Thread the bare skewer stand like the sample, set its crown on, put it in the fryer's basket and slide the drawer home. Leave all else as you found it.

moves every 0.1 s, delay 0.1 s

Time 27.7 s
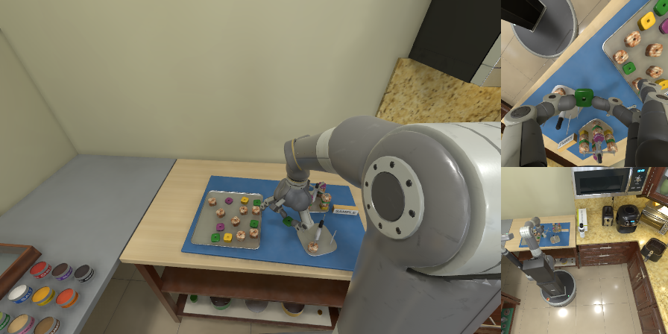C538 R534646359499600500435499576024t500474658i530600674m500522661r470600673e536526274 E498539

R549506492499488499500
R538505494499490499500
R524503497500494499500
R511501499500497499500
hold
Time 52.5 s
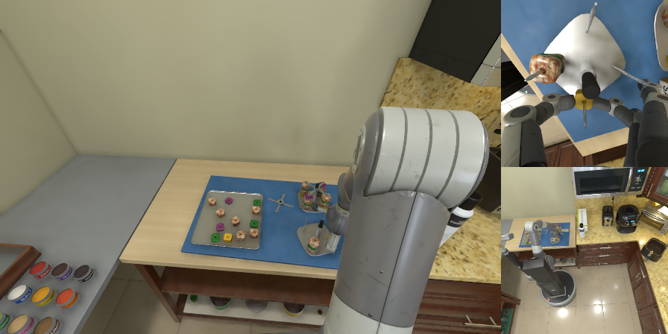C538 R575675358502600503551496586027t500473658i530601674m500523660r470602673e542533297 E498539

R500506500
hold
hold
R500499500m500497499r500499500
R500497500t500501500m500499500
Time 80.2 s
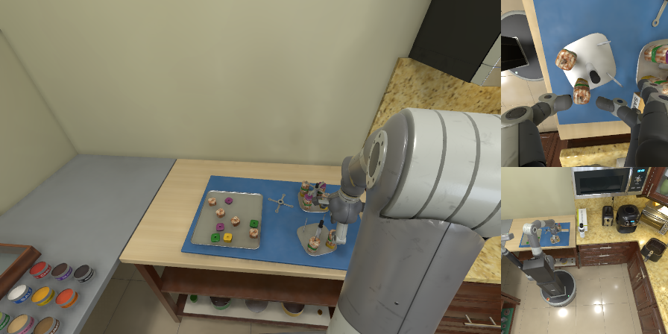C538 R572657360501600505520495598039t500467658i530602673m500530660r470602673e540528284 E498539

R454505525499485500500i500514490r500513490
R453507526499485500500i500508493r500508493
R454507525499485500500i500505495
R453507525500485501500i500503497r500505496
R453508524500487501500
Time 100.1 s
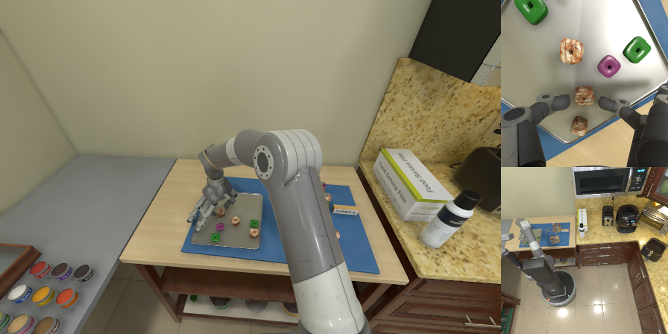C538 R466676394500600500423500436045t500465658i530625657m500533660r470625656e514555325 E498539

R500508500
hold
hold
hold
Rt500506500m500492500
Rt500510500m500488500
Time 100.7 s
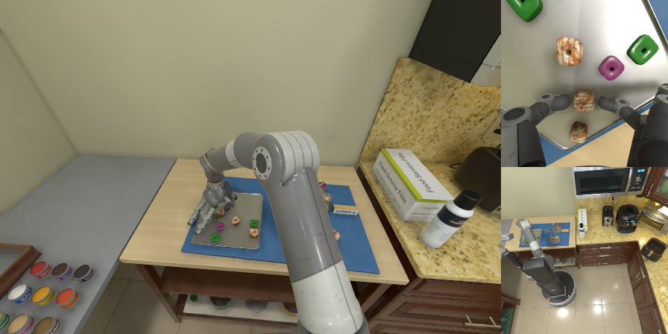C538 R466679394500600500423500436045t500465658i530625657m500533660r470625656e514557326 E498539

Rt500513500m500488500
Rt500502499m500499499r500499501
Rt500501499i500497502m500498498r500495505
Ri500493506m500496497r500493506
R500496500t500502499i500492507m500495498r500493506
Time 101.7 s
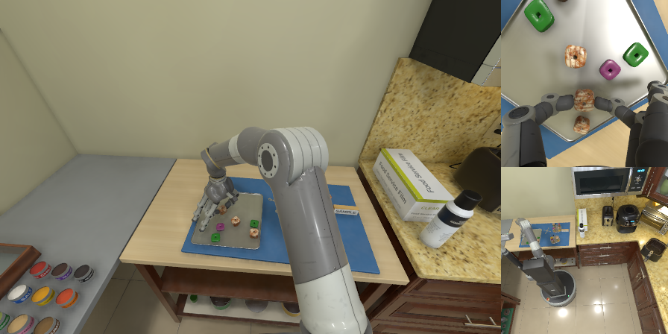C538 R470672393500600500423500437030t500472658i530612667m500525660r470612667e517552322 E498539

R547486489500503500500
R549488489499503500500i500495503r500494503
R549488489499503499500i500495503r500494503
R548488488499503499500
R548487488500503500500
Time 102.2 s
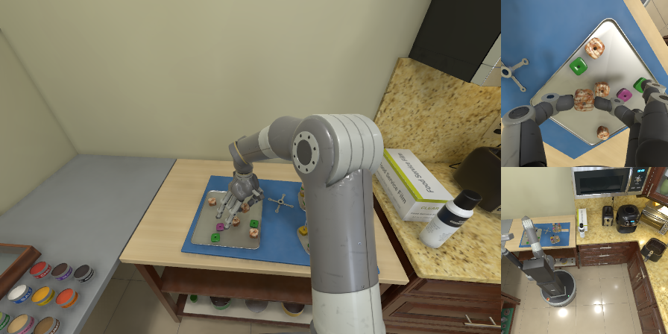C538 R495663387500600500419500441030t500472658i530604672m500525660r470603672e529541311 E498539

R549487489500504500500
R548488489499504499500
R547488489499503499500
R548487489499503500500
R549487489500503500500
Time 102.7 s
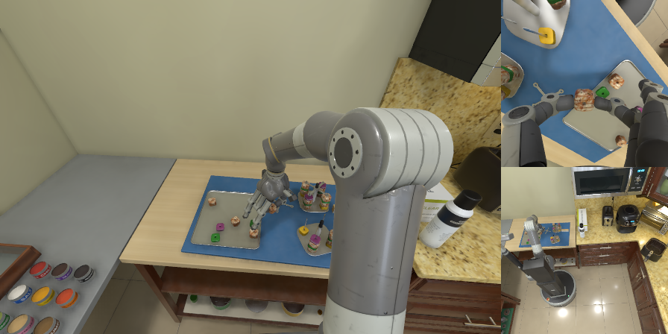C538 R524655380500600500416500447030t500472658i530602673m500525660r470600673e540533297 E498539

R548488489500503499500
R545488489499503499500
R538491491499503500500
R527494494
R514496497500501499500
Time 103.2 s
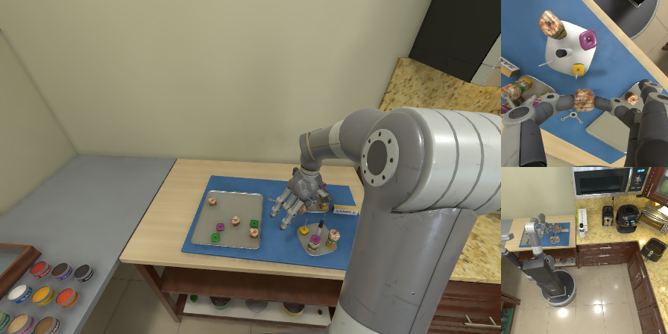C538 R548649375499600500413499451030t500472658i530602673m500525660r470600673e543530289 E498539

R505498499
hold
hold
R503506497
R505512494
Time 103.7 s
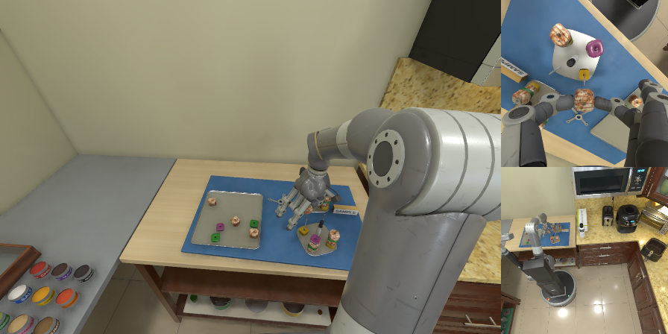C538 R550649374500600500412500452030t500472658i530602673m500525660r470600673e544530289 E498539

R504515495
R502516498
R500515499
R500514499
R500520500
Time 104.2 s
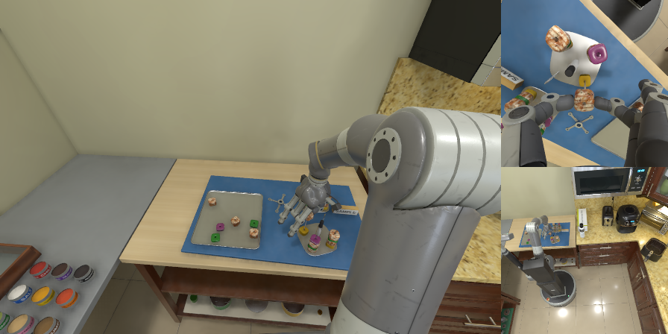C538 R552656372500600500412500452030t500472658i530602673m500525660r470600673e545531291 E498539

R500528500
R500532500
R500530500e501509519
R500522500
R500513500
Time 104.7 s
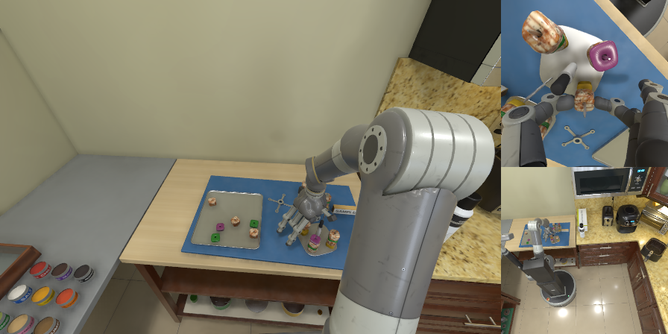C538 R552671372500600500412500452030t500472658i530602673m500525660r470600673e546535300 E498539

R500505500
hold
R500500500
hold
Rt500502499i500499500m500496498
R500499500t500501500m500499500
R500497500t500499500i500501500m500501500
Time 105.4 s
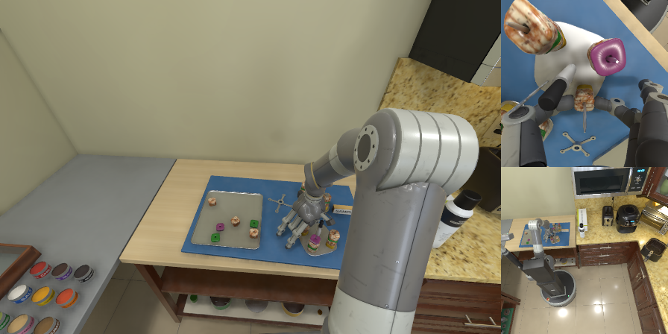C538 R552675372500600500412500452030t500472658i530602673m500525660r470600673e547536302 E498539

R500493500t500498500i500501500m500502500
R500488500t500496500m500503500
R500475500t500495501m500504500
R497463500t500494500i500511493m500506500r500512493
R484461499500502500500t500496500i500514491r500518489
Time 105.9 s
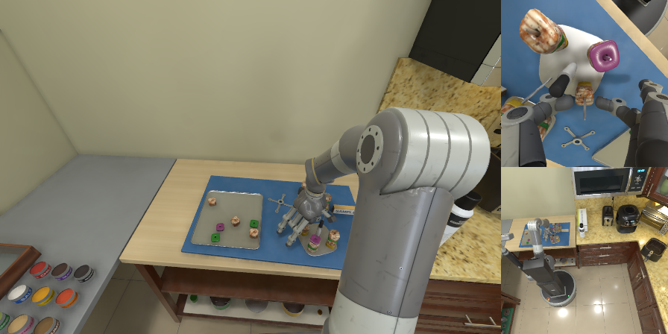C538 R552668372500600500412500452036t500469658i530602673m500528661r470600673e546534298 E498539

R470469497499504500500i500514490r500519487
R458486497499506500500i500512491r500513490
R451501496499507500500i500510492r500508493
R448508496500506500500r500505496
R448510495500506500500
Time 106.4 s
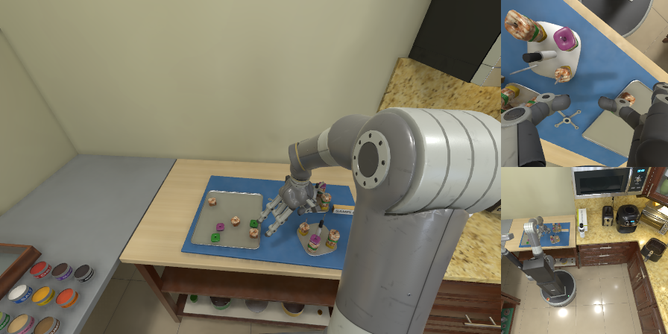C538 R534656371500600500409500459045t500465658i530621660m500533661r470621660e539530290 E498539

R448510495500506501500i500502498r500502499
R448509496500506501500
R450509496500507501500
R452509495500509501500i500502498
R451509495500508500500
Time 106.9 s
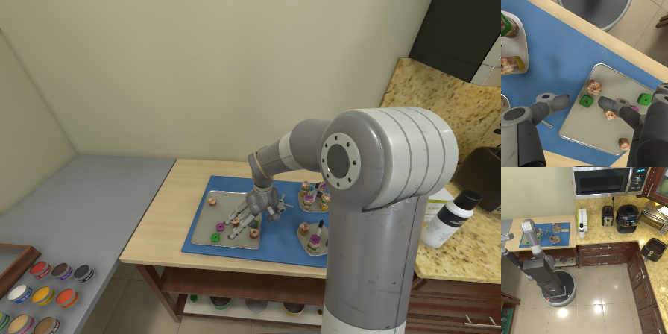C538 R506661369500600500404500471045t500465658i530623659m500533661r470625657e532532295 E498539

R449509496500506500500
R448509496500505501500
R449509496501506501500
R450509496501506501500
R454510496500506501500
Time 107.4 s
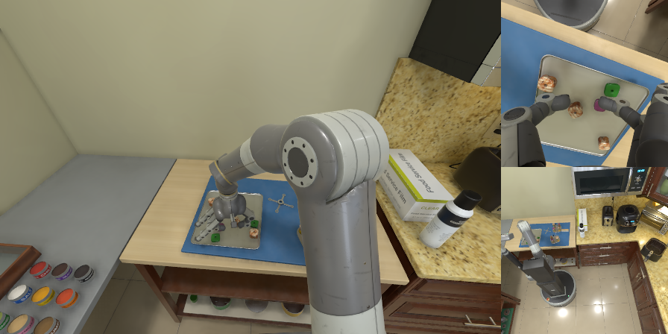C538 R478667366500600500401500484045t500465658i530623659m500533661r470625657e521537302 E498539

R470512497500504501500
R487513499
R497508500
R500503500500500500500
hold
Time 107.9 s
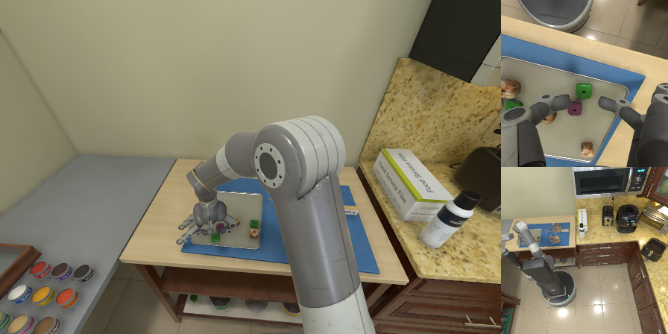C538 R464673365500600500400500490045t500465658i530623659m500533661r470625657e514541307 E498539

hold
R501503500
R501507500
R501512500
R500515500
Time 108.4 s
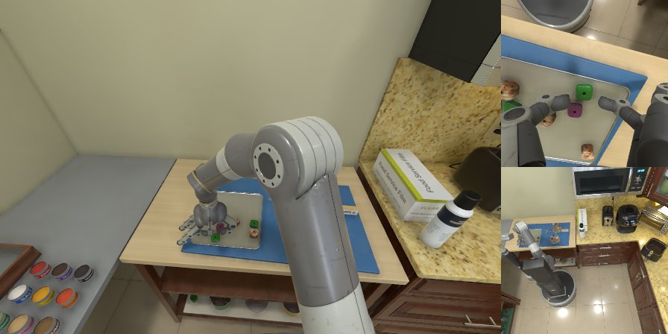C538 R464675365500600500400500490045t500465658i530623659m500533661r470625657e513542309 E498539

R500513500
R500508500
R500503500
hold
hold
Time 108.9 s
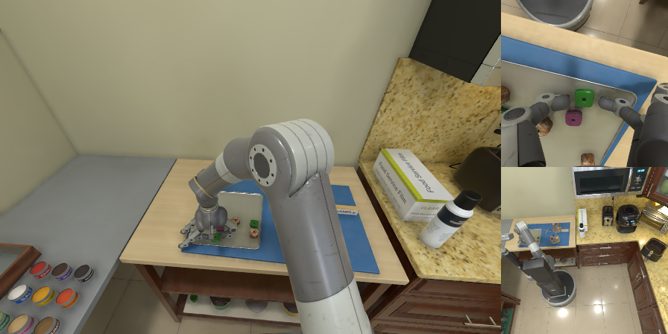C538 R464680366500600500400500490045t500465658i530623659m500533661r470625657e512544311 E498539

Rt500502500i500502498m500495499
Rt500510500m500487499
Rt500511500
Rt500513500m500489500
Rt500501499i500502498m500499499r500499501
Rt500501498i500498502m500497497r500495504
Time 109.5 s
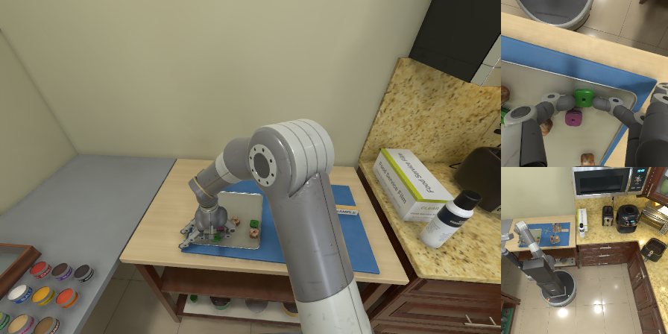C538 R464680365500600500400500490026t500473658i530622660m500523660r470625657e512544311 E498539

Ri500494505m500496497r500492507
R501499500t500502499i500493505m500495498r500492507
R501496500t500503499i500494505m500496499r500492506
R500490500i500496503r500494505
R503482500t500504499m500496499r500495504
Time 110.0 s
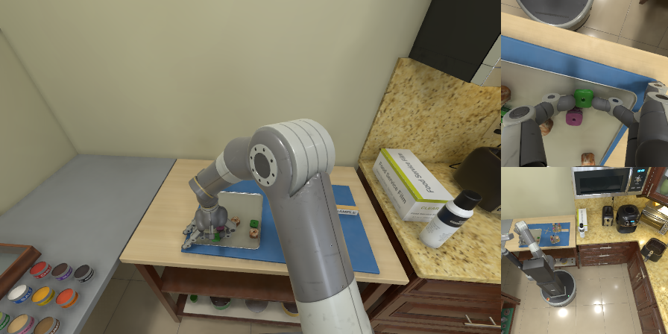C538 R464679365500600500400500490025t500473658i530612668m500522659r470616665e512543310 E498539

R516476501500498500500r500495504
R530473503500496500500r500497502
R541478505500495500500
R547485505500494500500
R549488505499494500500i500500499m500494498r500499500
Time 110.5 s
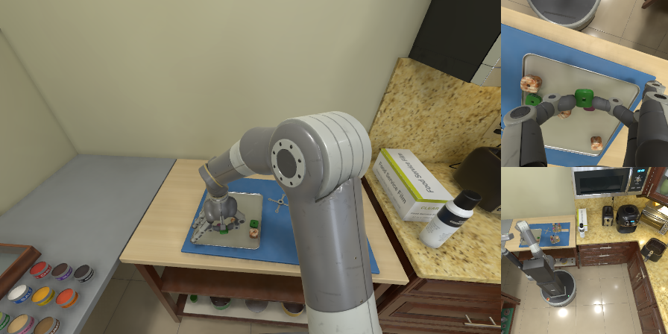C538 R476667367500600501401500485025t500474658i530611669m500522660r470609669e521537303 E498539

R550488505499494500500
R550488505500494499500r500497501
R549488506500495499500r500495503
R548489505499493500500m500495498r500494503
R547489505500491500500r500494503
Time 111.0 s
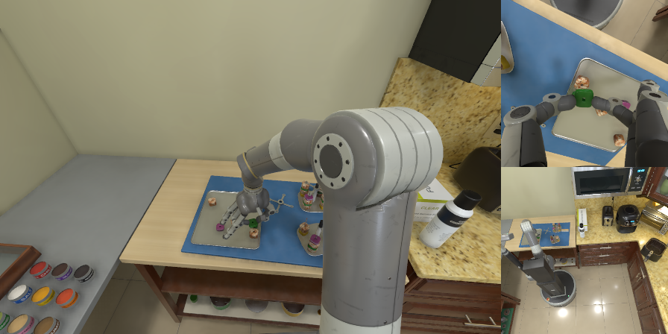C538 R503660369500600500404500474025t500474658i530605672m500522660r470606670e532532295 E498539

R547489505500492499500
R548488505500494499500
R549488506500495499500
R550488506500494499500
R548488505500494500500
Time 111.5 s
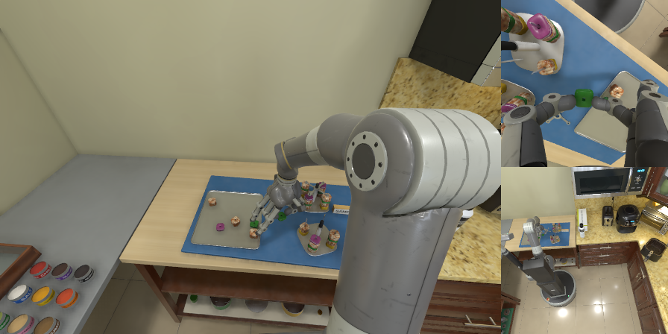C538 R530654372500600500408500461025t500474658i530605672m500522660r470600673e539530290 E498539

R545489505500494500500
R533492504500496499500
R520496502500498499500
R509498501
R503499500
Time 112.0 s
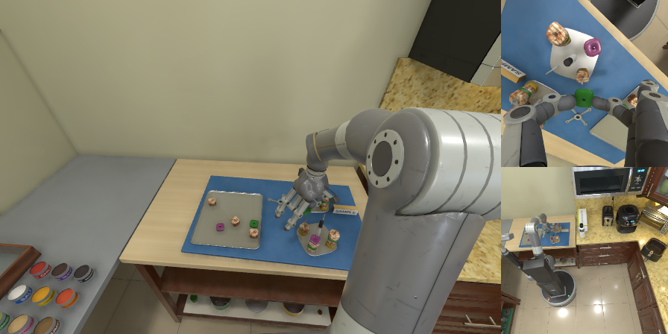C538 R550649374499600500412500452025t500474658i530605672m500522660r470600673e544530289 E498539

hold
hold
R501507497
R502513494
R502516495
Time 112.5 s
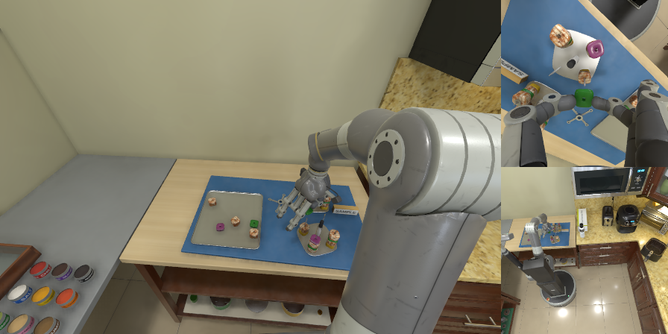C538 R551650373500600500412500452025t500474658i530605672m500522660r470600673e544530289 E498539

R501517497
R500516499
R500516500500499500500
R500521500
R500527500500500500500
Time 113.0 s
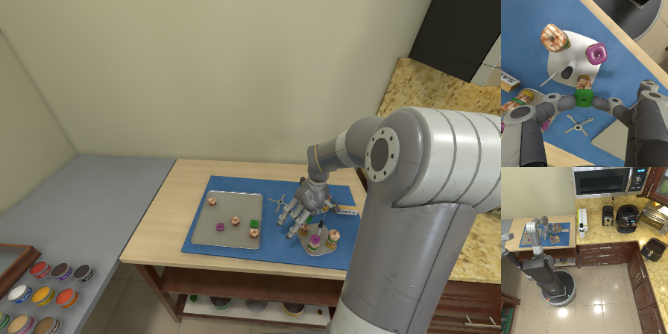C538 R551659372500600500412500452025t500474658i530605672m500522660r470600673e545532293 E498539

R500523500
R500514500
R500506499
hold
hold
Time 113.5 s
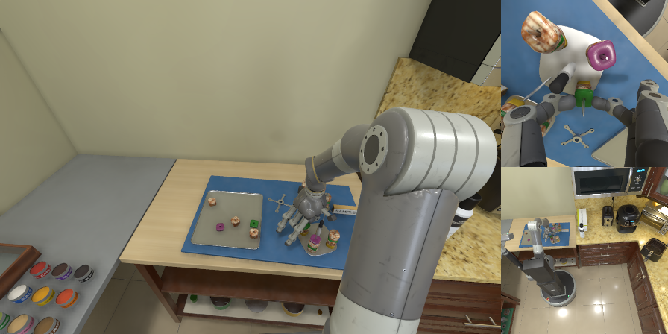C538 R552669372500600500412500452025t500474658i530605672m500522660r470600673e547534298 E498539

R500498500t500502499i500505497m500496498
R500497500t500501500i500502499m500499500
R500494500t500499500i500501500m500501500
R499488500t500498500i500498501m500502500
R495476500t500496500m500504500
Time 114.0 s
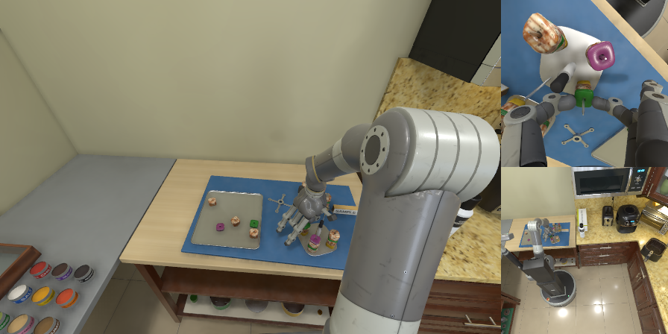C538 R551667372500600500412500452025t500474658i530606672m500522660r470600673e546533296 E498539

R489467499500501500500t500492500i500505497m500509500r500507496
R476476498500507500500t500492500i500513491m500510500r500514491
R464493498499513501500i500515489r500516490
R455508498499514501500i500512491m500504500r500514491
R453514497499513501500i500509493r500510493
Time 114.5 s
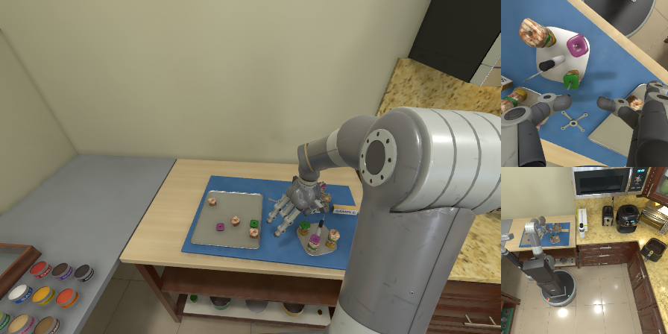C538 R541657371499600500408499461042t500466658i530615665m500532660r470612667e542531291 E498539

R462512496499515502500r500508494
R471509497500517502500i500504496
R467510498500516502500
R456514497500514502500i500503497r500501499e484504510
R451516497500513501500i500505496r500501499
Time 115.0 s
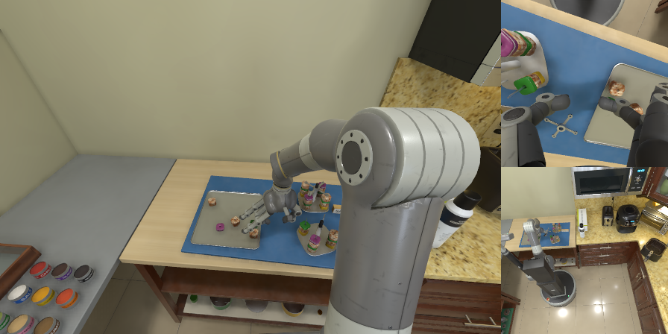C538 R517664370497600500400497492045t500464658i530621660m500533660r470624658e534532296 E498539

R455516496500512501500
R472515498500508501500i500503497
R488515499
R497509500
R500503500501500501500
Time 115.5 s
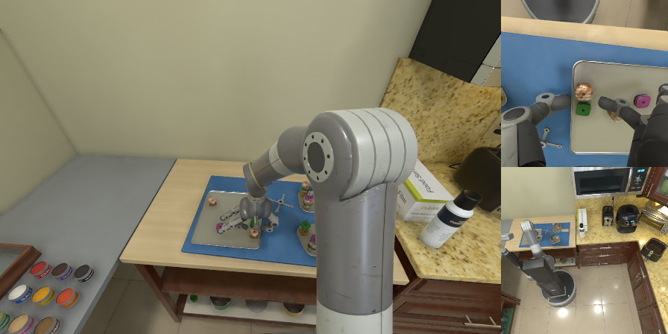C538 R502672369496600500400496507045t500464658i530625657m500533660r470625657e529535301 E498539

hold
hold
R501503501
R501506500
R501511500
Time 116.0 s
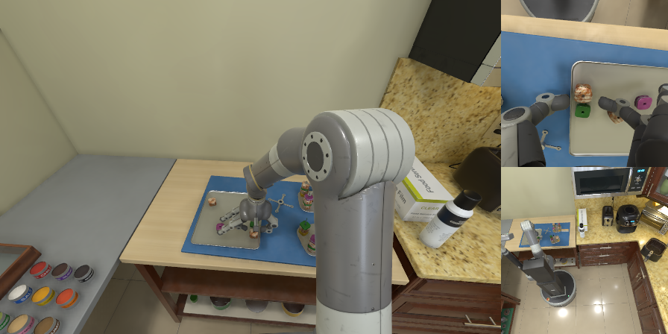C538 R501673369495600500400495507045t500464658i530625657m500533660r470625657e529535302 E498539

R500513500
R500512500
R500507500
R501503500
hold
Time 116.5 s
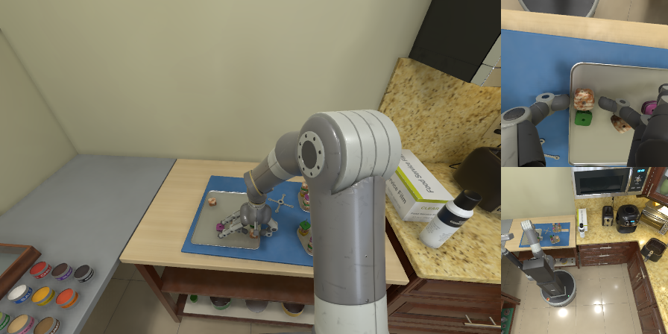C538 R502679369495600500400495507045t500464658i530625657m500533660r470625657e529538306 E498539

hold
hold
Rt500507500m500491500
Rt500510500m500488500
Rt500510500m500488500
Rt500501499m500499499
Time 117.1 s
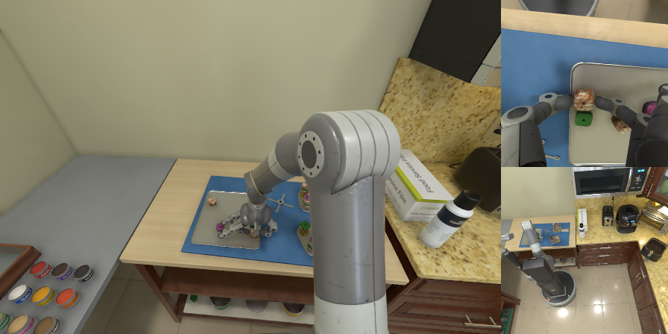C538 R502679369495600500400495507031t500471658i530625657m500525661r470625657e529538306 E498539

Rt500501498i500496504m500498497r500497503
Rt500501498i500493506m500497497r500493506
R500496500t500503499i500493506m500495498r500493506
R500488500i500492506m500496499r500492506
R506476501500502500500i500492506r500492506
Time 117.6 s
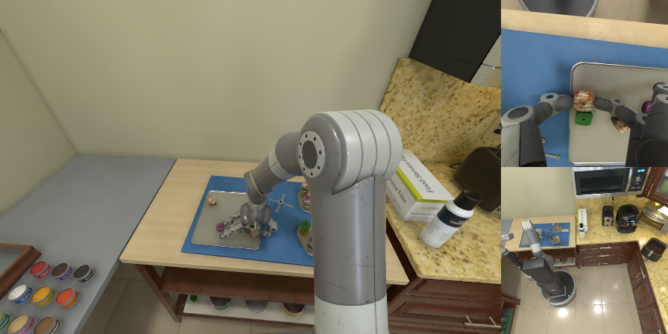C538 R502678369495600500400495507030t500471657i530618662m500525659r470619662e529537305 E498539

R517465502500505500500t500503499i500492506m500496499r500492506
R529461503500507500500i500492505r500492505
R537463505499509500500t500503499i500493505r500493505
R541465507499511500500
R543466507499511500500i500495503r500495503
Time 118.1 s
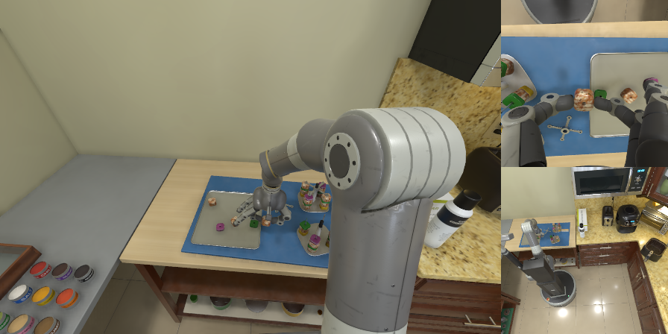C538 R515659371495600501402495519030t500471657i530608670m500525660r470608670e533531293 E498539

R543467506499510499500i500499501r500499501
R543467506500509499500
R542476506500511500500t500503499i500500499r500500499
R540490506499513500500i500503498r500503498
R542502507499513499500
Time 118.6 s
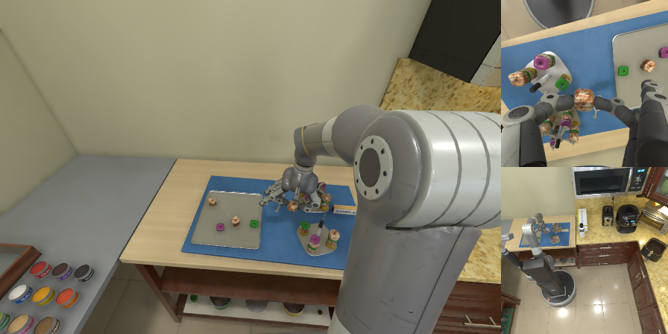C538 R539643374495600502408495539030t500471657i530605672m500525660r470605672e538528285 E498539

R548508508500510499500i500498501r500499500
R552509507500509500500i500499501r500499500
R552509507500510500500
R543509506500509499500i500500499r500497502
R530506504501506499500i500503498r500495503
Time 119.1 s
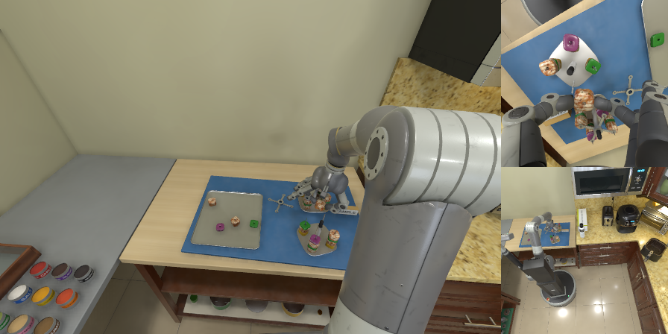C538 R565647377496600502418495557030t500472657i530607671m500525660r470607670e544531292 E498539

R516502502501503499500
R506500501i500499501m500495499r500498501
Ri500499500r500499500
Ri500501499r500499500
Ri500502499r500499500
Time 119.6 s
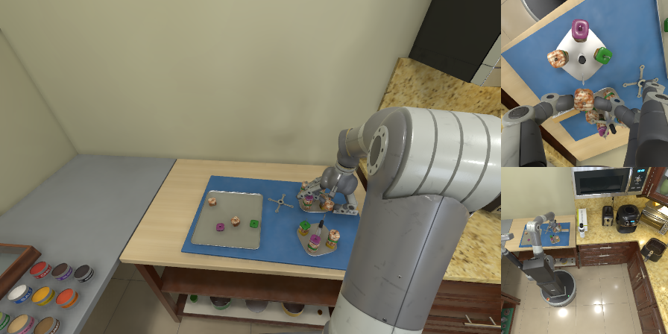C538 R572649378497600503420496560030t500472658i530607671m500525660r470602673e546532294 E498539

R499504498i500497501r500499501
R496510496i500497502
R495515495i500499501
R497516497i500497501r500499500
R499516499i500499500r500500499
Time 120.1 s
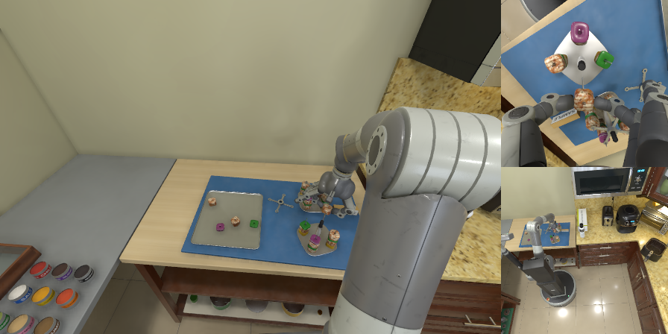C538 R570653377497600503420496560030t500472658i530608670m500525660r470601674e546532295 E498539

R500516500i500501499
R500521500i500498501
R500531500
R500537500
R500538500
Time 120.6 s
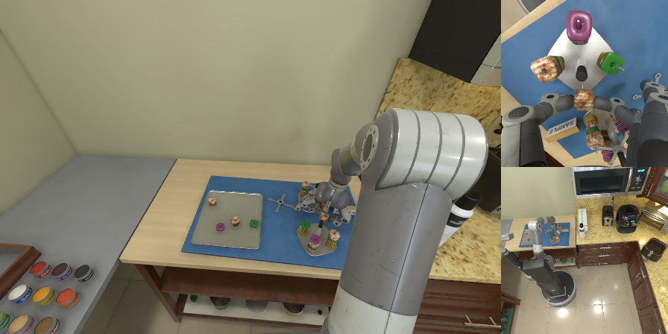C538 R570667377497600502420496560030t500472658i530603672m500525660r470601673e548535301 E498539

R500531499i500498501r500499501
R500520500
R500510500
hold
hold
